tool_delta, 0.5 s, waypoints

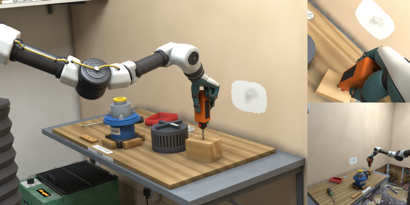R 138 438 1713, -5 100 2, 69 2 72, 35, tips 13 21 124, 24 71 125, 6 72 125, -10 43 56, -22 42 51. Base. Camera 640, -2 23 97, 100 7 0

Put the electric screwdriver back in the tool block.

R500500517500500500485t505541484i498480494m499479492r500500500l500500500 B500500500
